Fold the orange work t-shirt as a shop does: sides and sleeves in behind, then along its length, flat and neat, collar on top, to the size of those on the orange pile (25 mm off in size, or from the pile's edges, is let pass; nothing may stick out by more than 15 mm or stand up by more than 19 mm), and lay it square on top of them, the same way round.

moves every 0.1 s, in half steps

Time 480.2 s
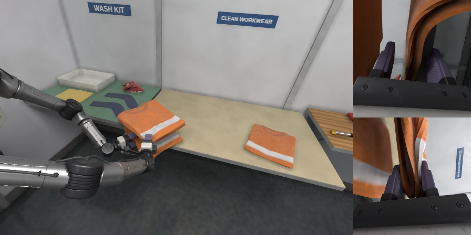C534 R471659432497495600500400495027e438611331 L446687459580500560499600500055e351642467

hold
hold
L503500501500500500460
L503500501500500500461
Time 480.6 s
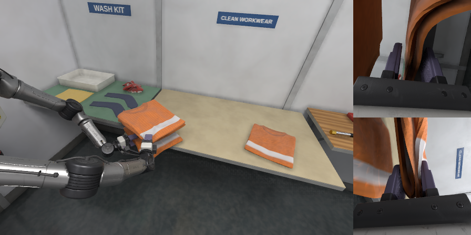C534 R471659432497495600500400495027e438611331 L446687459580500560500600500034e351642467

hold
hold
hold
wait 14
L494498496
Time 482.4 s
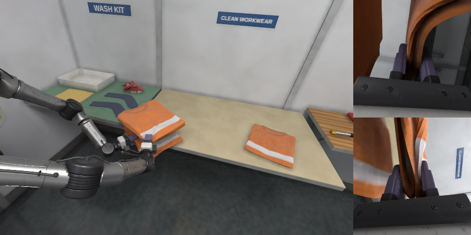C534 R471659432497495600500400495027e438611331 L446687459580500560500600500020e351642467

L490496493
L488496492
L487496491499498498500e497498503
L486496489
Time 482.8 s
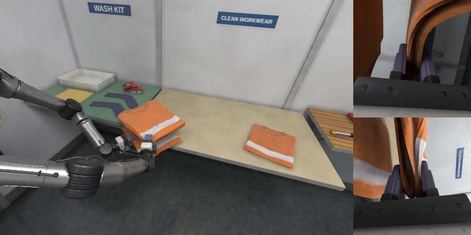C534 R471659432497495600500400495027e438610331 L444686457579500561500600500020e350642468

L486496489
L483498488
L481500487
L481500487
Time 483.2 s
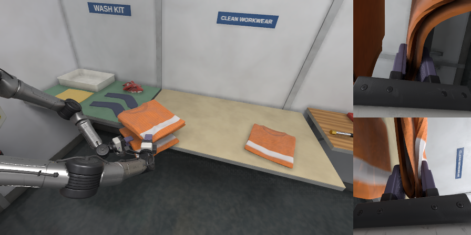C534 R471659432497495600500400495027e438611331 L440686455579500561500600500020e348643468

L480498485
L479498483
L479498483
L479498483
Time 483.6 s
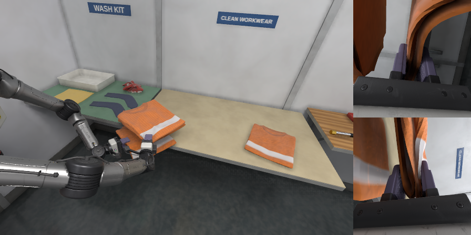C534 R471659432497495600500400495027e438611331 L435686451579500561500600500020e345644469

L477498484
L476500482
L476500480e495502503
L476498480
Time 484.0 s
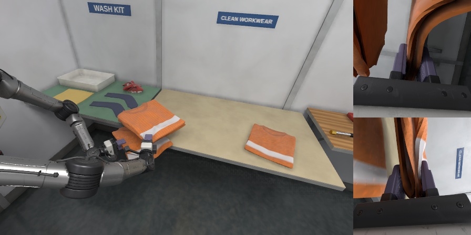C534 R471659432497495600500400495027e438611331 L430686447579500561500600500020e343645469

L476498482
L476498482
L476498480
L473498479502502499500
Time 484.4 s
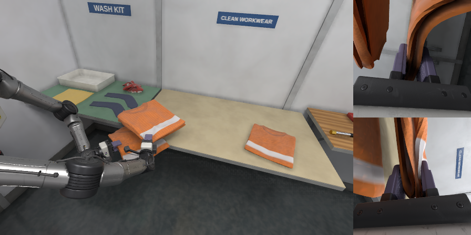C534 R471659432497495600500400495027e438611331 L425685443579500561500600500020e341647469

L474498481502504499500
L476494482500508500500
L476494482500510500500
L476494482500510500500
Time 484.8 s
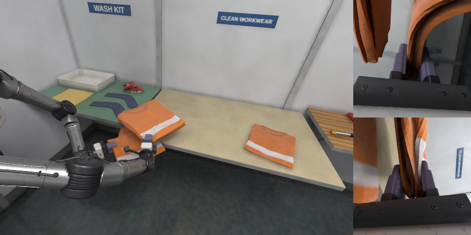C534 R471659432497495600500400495027e438611331 L419684438582500557500600500020e337647471

L476492482499510498500e491494513
L476492482499510498500e492492512
L479492483500510500500
L479494483500510500500
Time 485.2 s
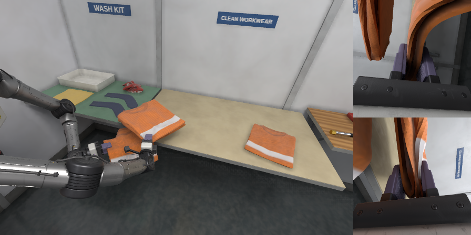C534 R471659432497495600500400495027e438610331 L414683434586500550500600500020e335646473

L477494484502508499500
L477494484502508499500
L480494485499510498500
L483494486499508498500
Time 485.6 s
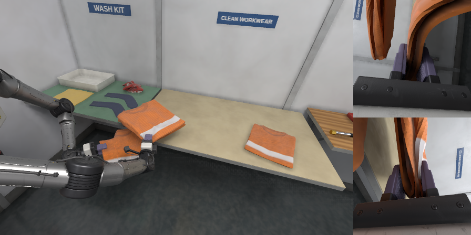C534 R471659432497495600500400495027e438610331 L409682431589500545500600500020e332646475

L483494488500508500500
L483494488500508500500
L485494487500506500500
L486496489500506500500
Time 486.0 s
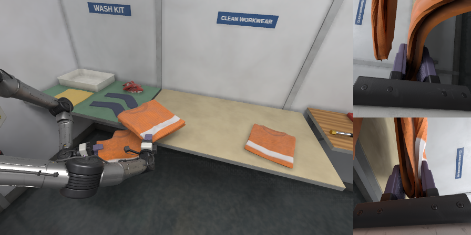C534 R471659432497495600500400495027e438610331 L405680428592500539500600500020e330645476

L489496490499506498500
L490496492499506498500e501496506
L490496493500504500500e503496505
L494498496
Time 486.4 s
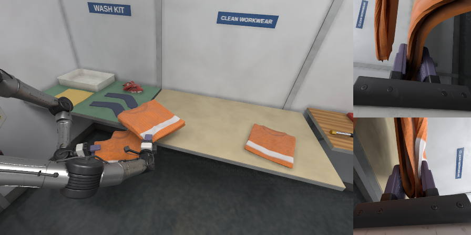C534 R471659432497495600500400495027e438611331 L403680426594500535500600500020e330645478

hold
hold
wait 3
L501498502
hold
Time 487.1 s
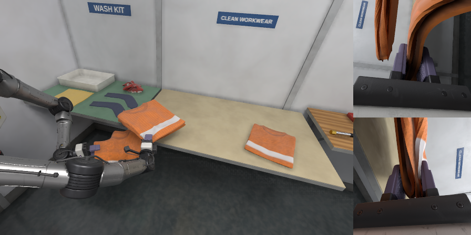C534 R471659432497495600500400495027e438611331 L402680426594500535500600500020e330645478

hold
hold
hold
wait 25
L497500495500502500500
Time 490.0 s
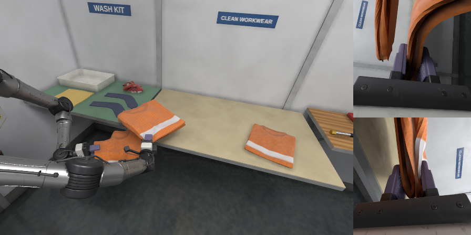C534 R471659432497495600500400495027e438611331 L402679426594500535500600500020e330645478

L494498487
L490496483500502500500
L489496481499502498500
L488498479499504498500
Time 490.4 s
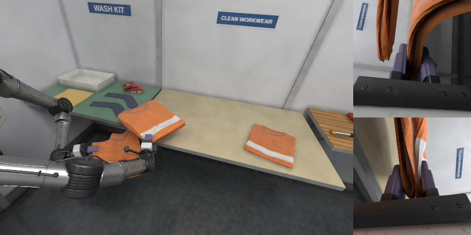C534 R471659432497495600500400495027e438611331 L400679422594500534500600500020e329646476

L487496475502504499500
L486496474502504499500
L485496472500504500500
L485496472499504498500
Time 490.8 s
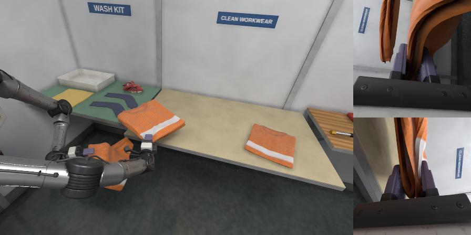C534 R471659432497495600500400495027e438611331 L398679418595500531500600500020e329648474

L486496474499504498500e504506489
L486496474500504500500e506504489
L487494475
L487496477502502499500
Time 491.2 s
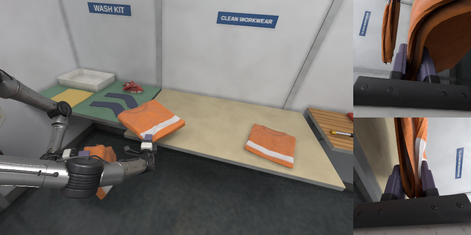C534 R471659432497495600500400495027e438610331 L394678411596500529500600500020e329649472

L488496479502504499500
L490498483
L492498488499502498500
L497498493
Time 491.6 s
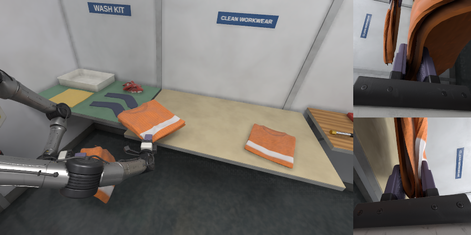C534 R471659432497495600500400495027e438610331 L391677407596500527500600500020e329651470

hold
hold
hold
L500500500500500500500
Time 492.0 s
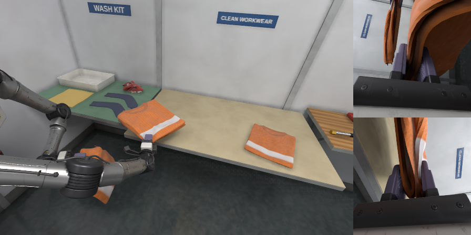C534 R471659432497495600500400495027e438610331 L391677406596500526500600500020e329651470

hold
hold
R500504500
R500508500
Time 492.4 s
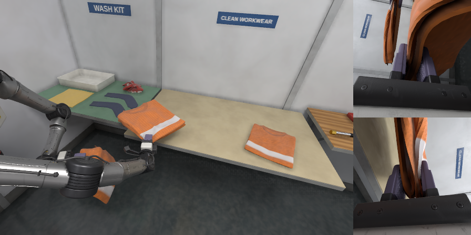C534 R471660431497495600500400495027e438611331 L391677406596500526500600500020e329651470

R501512502503500501500
R501512502
R501514502
R500516500
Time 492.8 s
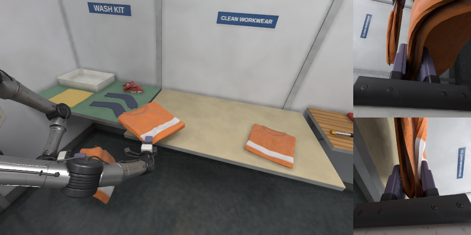C534 R471663432497495600500400495027e437613333 L391677406596500526500600500020e329651470

R500520500502500499500
R500520500
R499520503
R499522503503500501500
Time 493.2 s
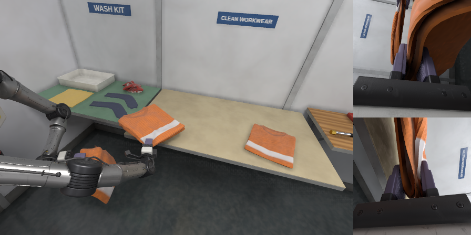C534 R471668432497496600500400496027e434617336 L391677406596500526500600500020e329651470

R501524502
R501522502502500499500
R500524500
R501522502
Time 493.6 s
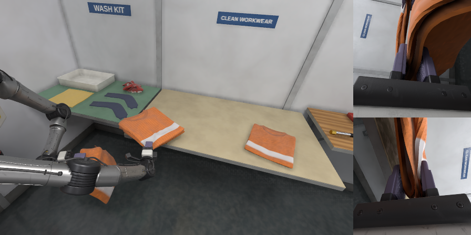C534 R471673432497497600500400497027e430622340 L391677406596500526500600500020e329651470

R501524502503500501500
R501522502
R500520500502502499500
R500518500502502499500
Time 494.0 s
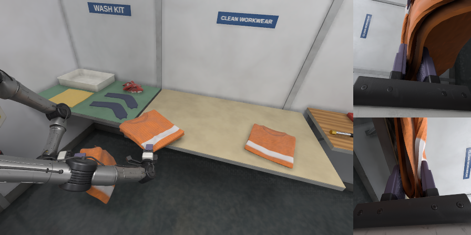C534 R471679432497498600500400498027e424628346 L391677407596500526500600500020e329651470

R500514500
R496506502503500501500e448532541
hold
hold
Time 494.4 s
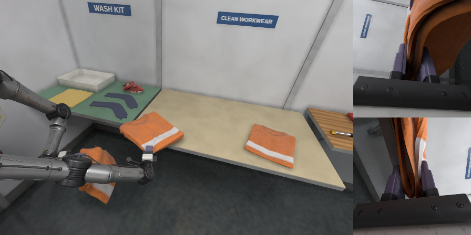C534 R471681432497498600500400498027e415634353 L391677406596500526500600500020e329651470

hold
R499496498
hold
hold
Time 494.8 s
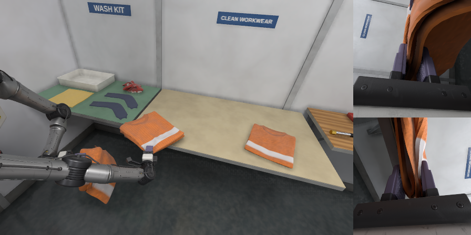C534 R471681432497498600500400498027e414634354 L391677406596500526500600500020e329651470

hold
hold
hold
R498506501e499510498 L501508502e503506501
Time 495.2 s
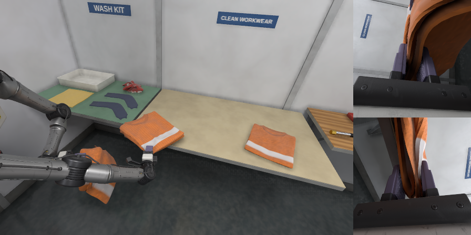C534 R471681432497498600500400498027e414634354 L391677406596500526500600500020e329651470

R498518501e499522498 L501520502e503520501
R500524500e500528500 L500526500e503526501
R499516498e500520500 L500518500e500520500
Re499508498
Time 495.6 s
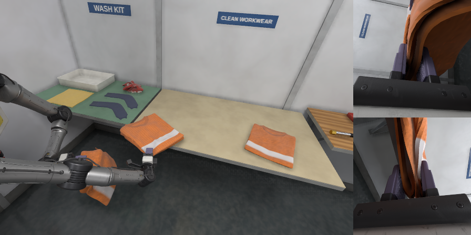C534 R471686432497498600500400498027e414639354 L391682406596500526500600500020e329656470

hold
hold
hold
hold
hold
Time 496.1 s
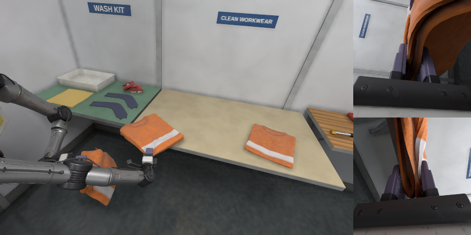C534 R471686432497498600500400498027e414639354 L391682407596500526500600500020e329656470

R500496500
hold
hold
hold
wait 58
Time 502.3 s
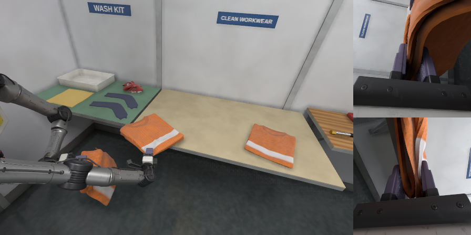C534 R471686432497498600500400498027e414638353 L391682407596500526500600500020e329656470

R500496500504500500540
R500496500504500500540e498502501
R499496498504500498540e492506506
R497498499502500499540e495504503
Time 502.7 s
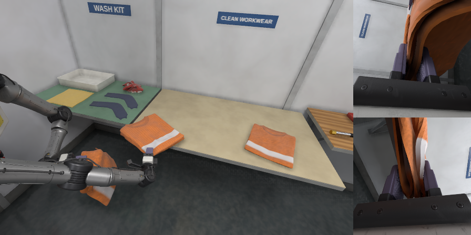C534 R471685432497498600500400498037e414639354 L391682407596500526500600500020e329656470

R497500499503500501540e499502498
R499500498503500501540e502502499
R500500500500500500540e502500499
hold
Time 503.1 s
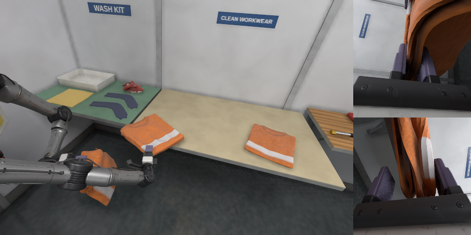C534 R471685432497497600500400497068e414639353 L391682407596500526500600500020e329656470

hold
hold
hold
hold
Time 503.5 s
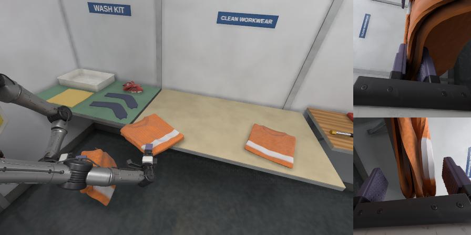C534 R471685432497497600500400497094e414639353 L391682407596500526500600500020e329656470

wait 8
R501502497
R504502494e541478464 L500496500
R501494488e573458434 L501492497
R502486481e562460434 L504490498
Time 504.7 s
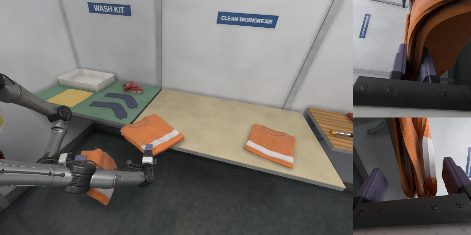C534 R471685431497497600500400497094e422634346 L391681407596500526500600500020e329656470

R502484479e540474449 L504490498
R499490474e530478451 L500488500
R498494461 L500482500
R502492451 L504478498
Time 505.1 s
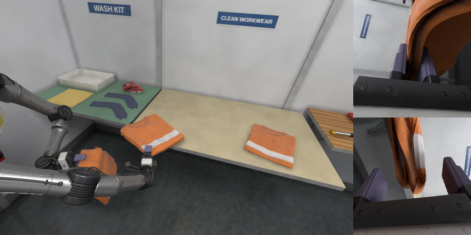C534 R470683425497497600500400497094e430629335 L392678406596500526500600500020e330655471

R503490444497500499500 L505476497
R501492440 L504474498500502500500
R501490440 L502472499
R494480443498500501500 L504472500
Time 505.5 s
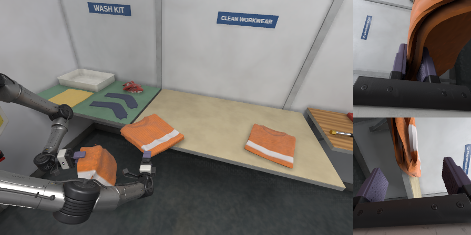C534 R471681412498498600500400498094e436625320 L392673406597501525499600500020e330654472

R488468446496502500500e524456423 L505470497e513490505
R485458448496504500500e521450420 L505468497
R481452449496504500500e515452418 L505468497499502498500
R478452448496504500500e506458418 L504468500
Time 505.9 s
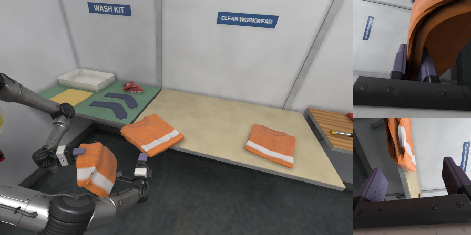C534 R468672401501502600500400502094e440615302 L394666406597500525500600500020e333652473

R478450446496504500500e501458420 L504466500
R479450446496504500500e497456422 L509466500
R478450448496504500500 L509468500502502499500
R474450453496504502500 L509466500
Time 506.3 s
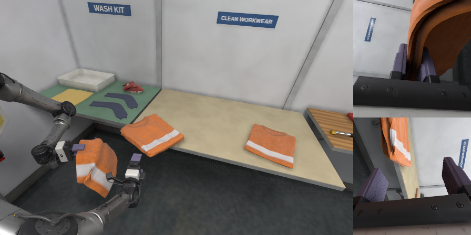C534 R463661389505506600500400506094e439606284 L395659406597500524500600500020e335650475

R466452459496506502500 L507466501499502498500
R465454461494506501500 L507468501
R465456463494506501500 L507470501
R466456465496506500500e474478444 L507470501
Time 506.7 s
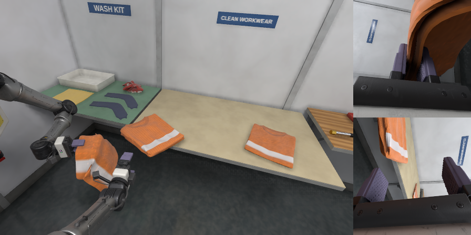C534 R456651380510510599501401510094e434600269 L397652406597500523500600500020e337649476

R467460467496504500500 L507472501500502500500
R471460469496504502500 L507474501e514486507
R473462470496504502500 L505476502e515488504
R474468472496504502500 L505478502
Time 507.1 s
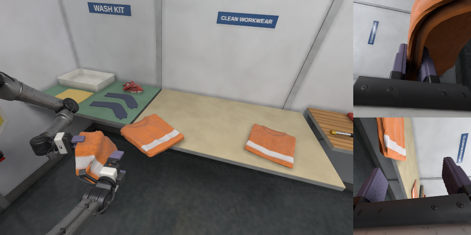C534 R449642373513514598502401513094e428596257 L398646406598501522500600500020e339646477

R476470476497504499500 L504480500
R477474480497504499500 L504482500501502497500
R484478483 L504484500
R491488491498502501500
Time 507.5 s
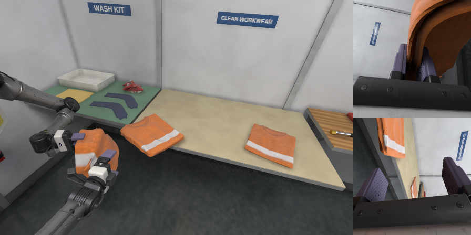C534 R444637368516516597502401516094e422595250 L399642406598500521500600500020e341645477

R497494497 L503496501500500500500
hold
hold
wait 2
R501500502
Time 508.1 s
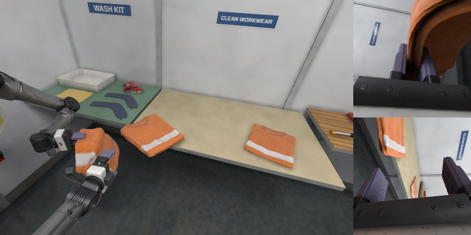C534 R444636367517516597503401516094e422595249 L399642406598500521500600500020e341645477

hold
R503500501
hold
hold
